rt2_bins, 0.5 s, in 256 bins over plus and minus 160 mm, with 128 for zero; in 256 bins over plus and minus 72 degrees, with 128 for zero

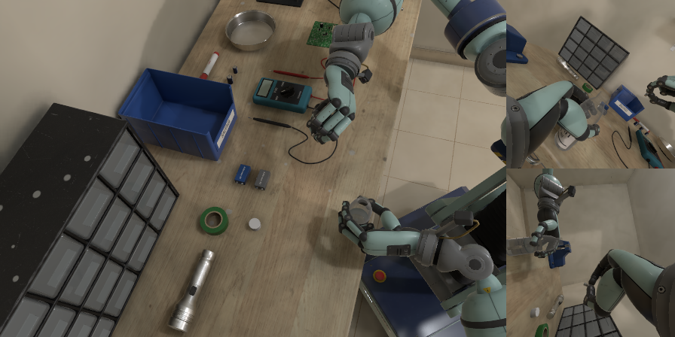R 472 -267 189, 84 18 -52, 10 88 47, 0, tips 18 37 106, 19 52 108, 7 44 65, -10 42 58. L 440 -150 78, 0 -95 -31, -100 0 -1, 18, tips 16 -29 124, 24 -61 124, 7 -63 124, -10 -43 56. Camera 671 58 771, -11 -48 -87, -90 42 -12

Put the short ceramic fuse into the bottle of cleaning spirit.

0 114 169 127 114 109 159 255 128 128 128 128 128 128 128 128 128 128 128 128 128 128 128 128 128 128 247 128 128 128 128 128 128 128 128 128 128 128 128
